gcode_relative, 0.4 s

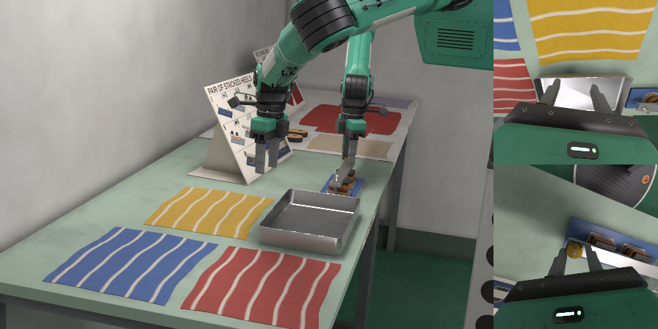R 340 -135 78, 1 0 -100, -58 81 -1, 38. L 421 334 149, 0 0 -100, -8 -100 0, 61. Base. Camera -164 1933 614, 36 -90 -26, -92 -38 6

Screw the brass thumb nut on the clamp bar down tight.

T1 G91 G1 X-1.7 Y-1.9 Z-0.2 A0.0 B0.1 C0.3 S37.7
